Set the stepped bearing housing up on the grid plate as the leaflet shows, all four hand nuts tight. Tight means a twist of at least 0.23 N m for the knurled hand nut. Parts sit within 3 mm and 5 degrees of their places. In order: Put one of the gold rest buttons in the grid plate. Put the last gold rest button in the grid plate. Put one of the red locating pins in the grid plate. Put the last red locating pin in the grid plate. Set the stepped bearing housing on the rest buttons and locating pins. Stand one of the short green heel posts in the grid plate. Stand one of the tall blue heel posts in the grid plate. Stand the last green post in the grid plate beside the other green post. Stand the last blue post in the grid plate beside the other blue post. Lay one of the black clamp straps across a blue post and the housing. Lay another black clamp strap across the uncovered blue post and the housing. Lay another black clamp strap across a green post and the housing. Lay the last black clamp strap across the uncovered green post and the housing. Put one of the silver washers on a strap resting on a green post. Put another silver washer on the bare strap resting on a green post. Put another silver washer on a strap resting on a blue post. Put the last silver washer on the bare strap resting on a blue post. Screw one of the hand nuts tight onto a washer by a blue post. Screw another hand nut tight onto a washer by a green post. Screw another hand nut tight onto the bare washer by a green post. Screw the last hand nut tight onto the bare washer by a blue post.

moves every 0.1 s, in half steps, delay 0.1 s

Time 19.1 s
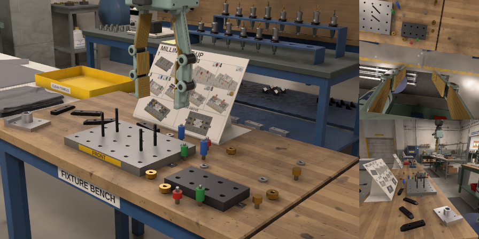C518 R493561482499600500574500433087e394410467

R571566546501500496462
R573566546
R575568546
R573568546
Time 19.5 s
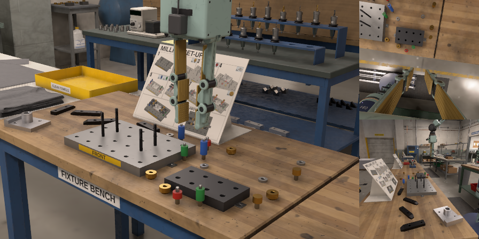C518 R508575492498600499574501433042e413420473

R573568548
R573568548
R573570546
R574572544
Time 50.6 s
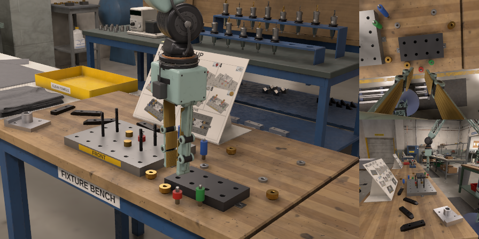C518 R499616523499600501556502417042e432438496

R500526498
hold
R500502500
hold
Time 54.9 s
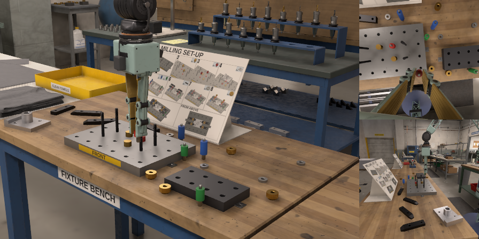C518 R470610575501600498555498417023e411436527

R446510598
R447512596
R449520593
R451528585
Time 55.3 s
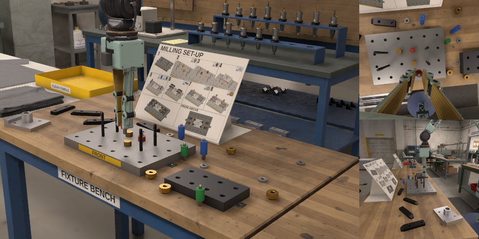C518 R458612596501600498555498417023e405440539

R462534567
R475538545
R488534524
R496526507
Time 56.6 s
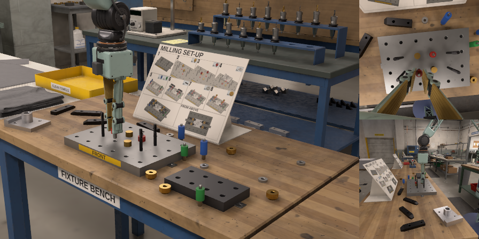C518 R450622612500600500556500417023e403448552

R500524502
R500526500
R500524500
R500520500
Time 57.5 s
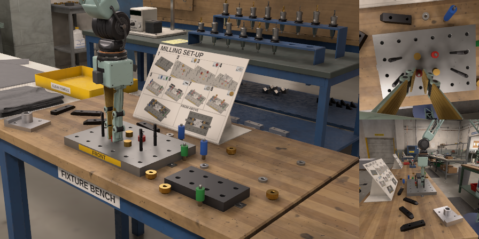C518 R450629612500600500556500417023e405452554

hold
hold
hold
hold
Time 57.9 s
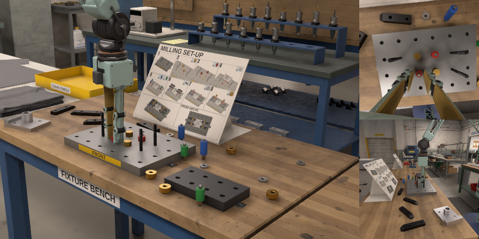C518 R450629612500600500556500417035e405452555

hold
R500488500
R500472500500500500525
R498444501
R495422503500498500500
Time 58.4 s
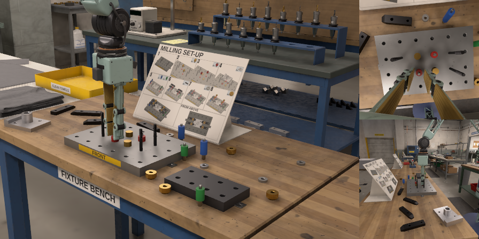C518 R450625612500600500556500417041e404450553

R486410507
R476414515500496502500
R461440526498494501500
R447466533498492501500
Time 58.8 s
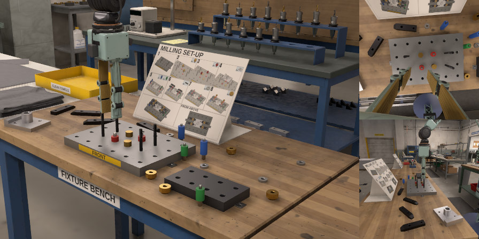C518 R446607614501600501557501418060e397440547

R430488543498488501500
R418498553500486502500
R409502557500486500500
R409502557500486500500
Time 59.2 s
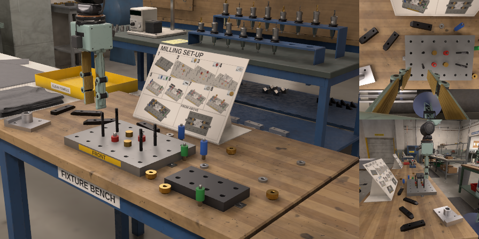C518 R431604624501600500564500423060e388438550

R409500557500486502500
R409500557501486502500
R409500557501486502500
R409500557501486502500
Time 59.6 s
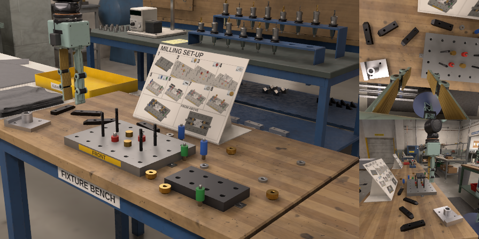C518 R411604636501600499572499431060e376439558

R408504559501486502500
R408506559501486502500
R409506557501484502500
R409512557501484504500
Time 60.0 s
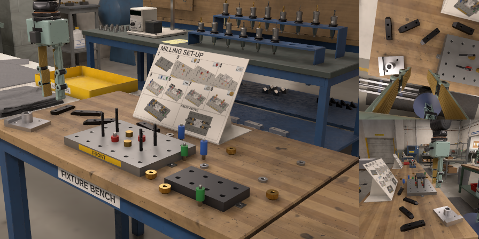C518 R392605649502600499579498439060e365441565

R409516557503486505500
R413524556503486503500
R420532551503488503500
R430544545501490502500
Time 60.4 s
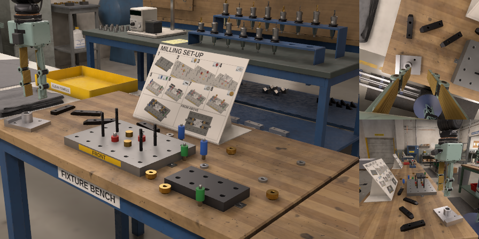C518 R373609661501600499585499448060e355447573

R451550532501492502500
R472550516
R490538506504498501500
R500526502
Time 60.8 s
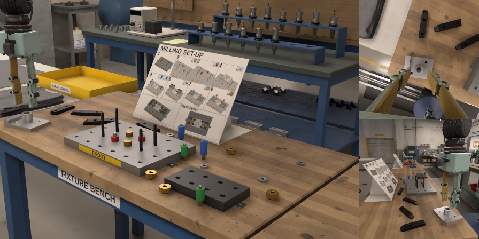C518 R363617667501600498587498452060e349455581

hold
R502504500
hold
hold
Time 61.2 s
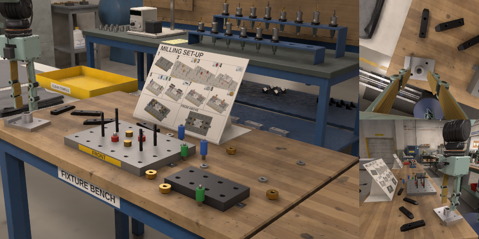C518 R363621667501600500588499452060e349456582

hold
R500498498
hold
hold
hold
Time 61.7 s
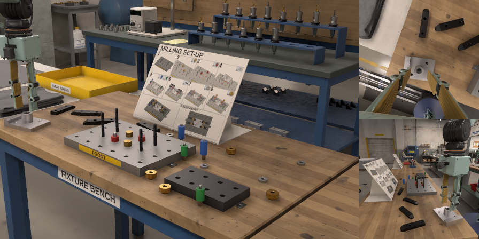C518 R363621667500600500588500452060e350456582

R502510500
R502522500
R501534502
R500538500
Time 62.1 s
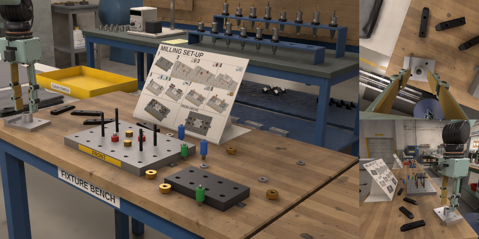C518 R364623667500600500588500452060e350457583

R500532500
R500520500
R500508500
hold
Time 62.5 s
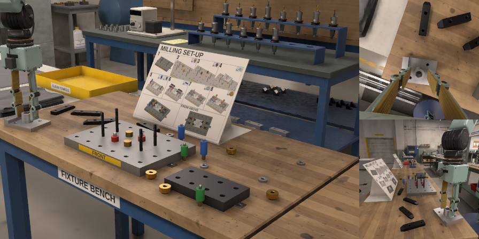C518 R364630667500600500588499452060e350461586

hold
R500498500500500500460
R500500500500500500460
R500500500500500500460
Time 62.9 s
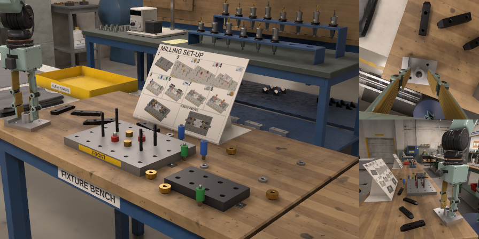C518 R364630667500600500588499452059e350461586

R500500500500500500460
R500500500500500500460
hold
hold
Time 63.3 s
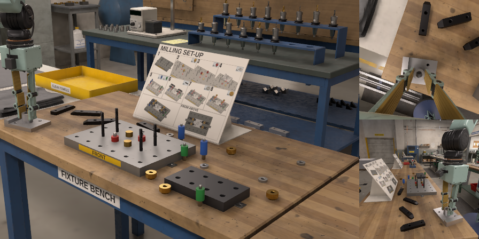C518 R364630667500600500588499452037e350461586

hold
R500488500
R502472499
R507442496
R516420493502502500500
R531406483
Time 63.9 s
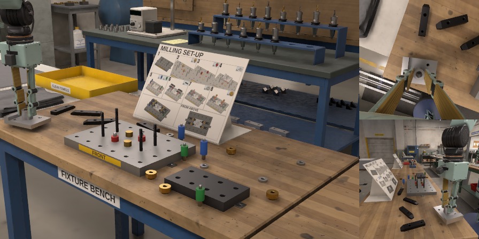C518 R364627667501600500588499452037e350458584

R547410474500504502500
R564424466498506501500
R575438460498506501500
R582454456498506500500
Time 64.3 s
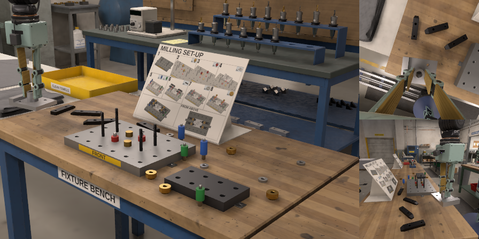C518 R374607661500600500586500449037e355446573

R588462451498506500500
R590472449499506498500
R592478450499506498500
R592484450500506498500
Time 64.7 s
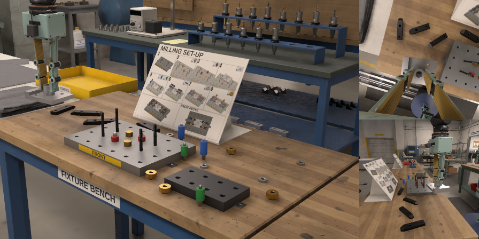C518 R392599651500600500584501446037e364440564

R592490448498508500500
R592494448498508500500
R592494450499506498500
R592496450499506498500
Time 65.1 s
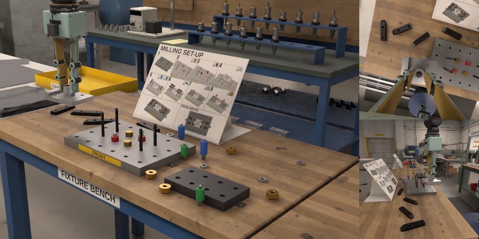C518 R409597641499600501581501442037e375438557

R592496448499506498500
R592496448499506498500
R592496448499506498500
R592496450499508498500
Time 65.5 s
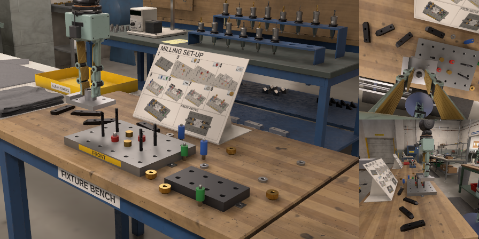C518 R429597630499600500579501438037e385437551

R590498449
R585500452500506498500
R578506457500506498500
R561528467
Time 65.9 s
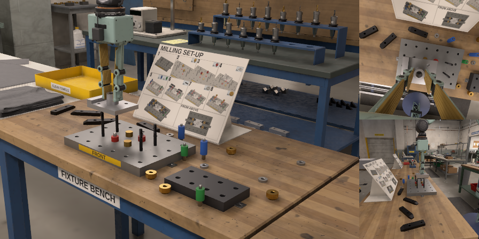C518 R448597619499600500576501435037e396438545

R542552477499504498500
R523560489
R510552494
R500536498
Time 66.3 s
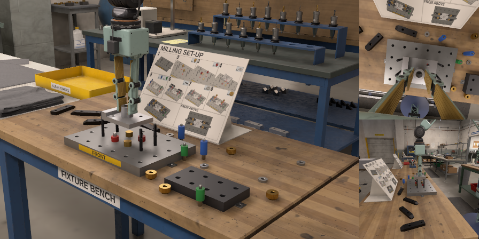C518 R460607613499600500573501432037e404444546

R498522501
hold
hold
hold
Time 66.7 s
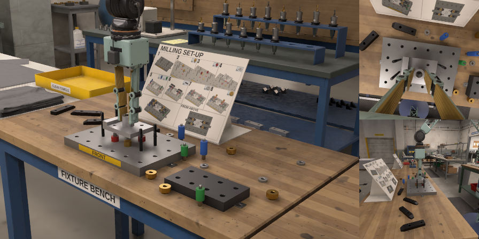C518 R460613612500600500574500432037e406447548

hold
R500498500
hold
hold
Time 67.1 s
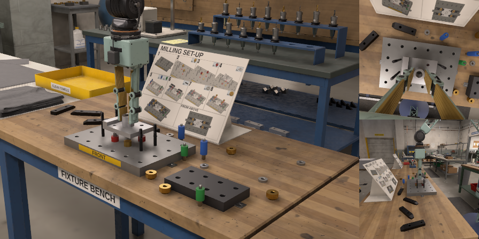C518 R460613612500600500574500432037e406447548

hold
R500502500
R500510500
R500516500500498500500
R498516500
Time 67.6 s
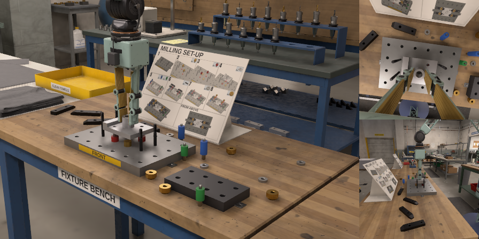C518 R460615612500600500574500432037e406447548

R498514500
R500512500
R500506500
hold
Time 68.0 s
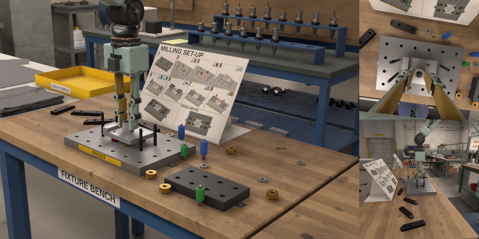C518 R460619612500600500574500433037e407449550

hold
R500502498500500500512
hold
hold
R500502500
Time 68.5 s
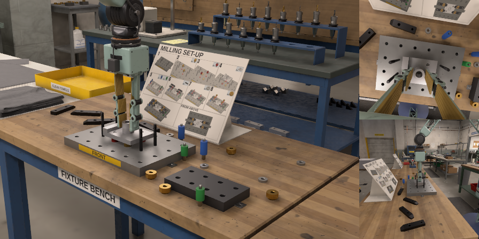C518 R460619612500600500574500433044e407450550

hold
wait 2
R500486500500500500490
R500470498
R504444491
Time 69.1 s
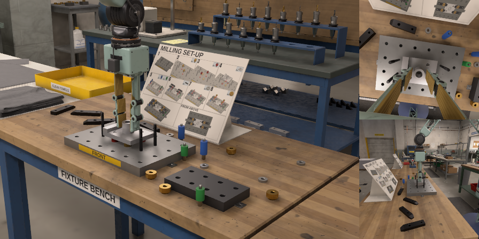C518 R460619612500600500574500433050e407449550

R511430480
R524440458
R535464438
R545488420
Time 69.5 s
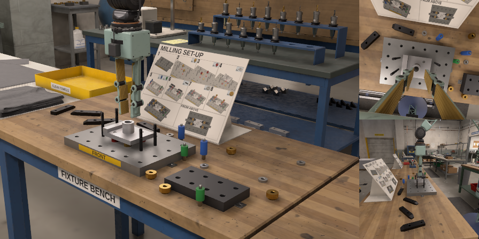C518 R463606608501600500574499433040e405442542

R552494410
R554498402
R554502402
R554500402
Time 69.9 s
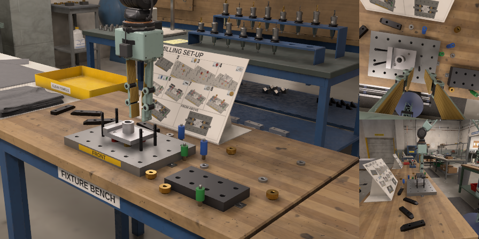C518 R473604589500600501574501433040e410438531

R555500404
R556500402
R554500402
R555502404
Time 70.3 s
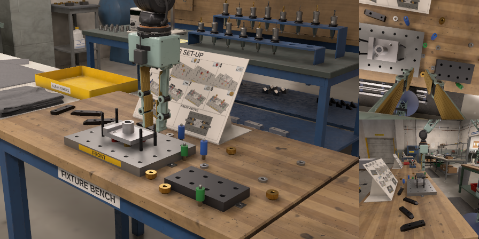C518 R483604571500600501574501433040e417436519

R555502404
R556506402
R554508402
R553514404
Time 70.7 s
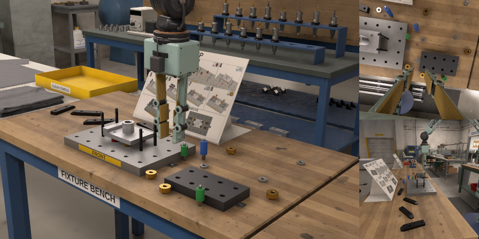C518 R496605547499600501574501433040e424436508

R553518406
R552526411
R548534419
R535544440
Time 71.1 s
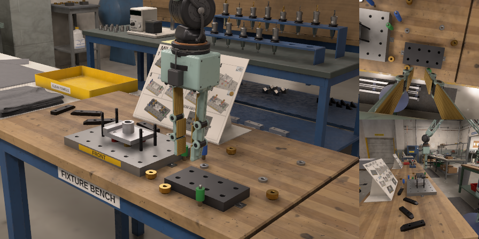C518 R506608529499600501574501433040e432438497

R521548464
R508538485
R501526496
R500510500
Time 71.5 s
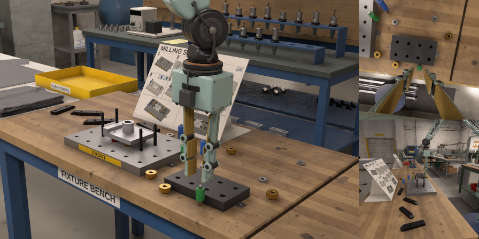C518 R512618518499600501574501433040e439444493

hold
hold
R500500502
hold
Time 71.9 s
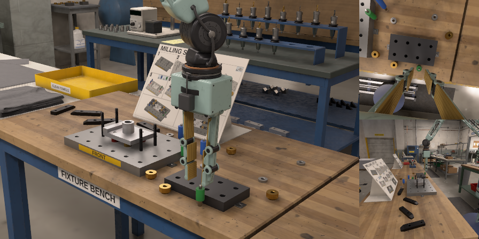C518 R512619518500600500574500433040e440445494

hold
R500500500
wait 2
R500512500
R500526500
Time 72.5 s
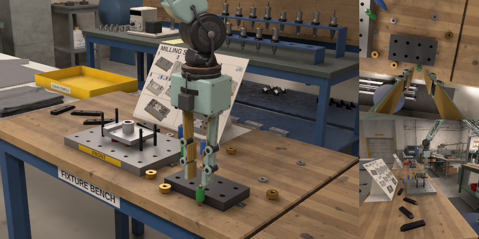C518 R512619518500600500574500433040e440445494

R500542500
R498548500
R500540500
R500526500
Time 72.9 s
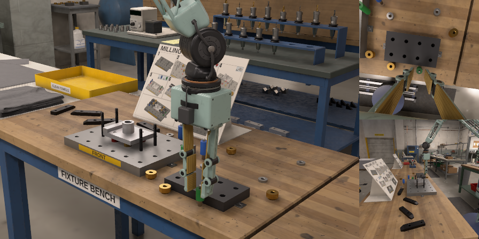C518 R512627518500600500574500433040e444449495

hold
R500504500
hold
R500500500500500500460
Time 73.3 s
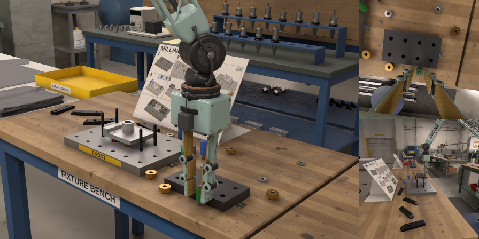C518 R512630518500600500574500433040e445451496

hold
hold
hold
hold
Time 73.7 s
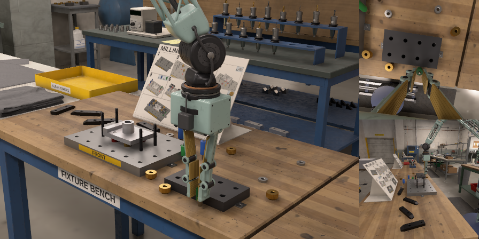C518 R512630518500600500574500433021e445451496

hold
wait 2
R500488500
R500474502500502500500
R495450511500506500500
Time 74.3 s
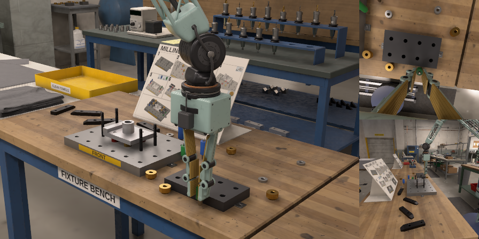C518 R512629518500600500574500433021e445451496

R488434524500510500500
R477428544500518502500
R469436563500526502500
R464456576500532502500
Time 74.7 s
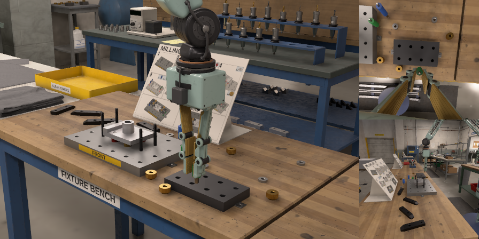C518 R509615525501600500566499425021e437443497

R458470581500536502500
R460482581502536500500
R460488581502534500500
R458496581504534501500
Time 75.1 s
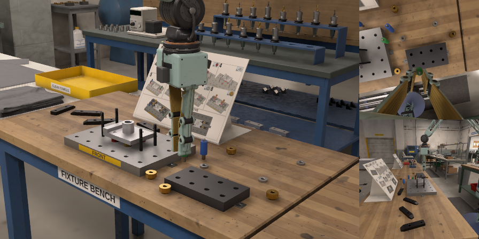C518 R502610540501600499547498412021e429439506

R458500581503536503500
R459502579501536502500
R461504579502534500500
R460510581502534500500
